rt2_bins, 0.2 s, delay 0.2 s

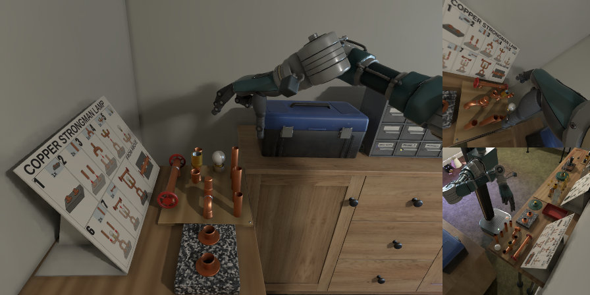R 486 -302 1098, 18 -28 -94, 79 -54 30, 96, tips 15 -12 123, 23 106 124, 6 106 125, -10 40 66, -22 39 60. Base. Camera 592 259 1327, -11 -88 -46, -99 11 3

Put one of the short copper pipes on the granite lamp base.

0 128 128 110 128 128 128 0 128 128 128 128 128 128 128 128 128 128 128 128 128 128 128 128 128 128
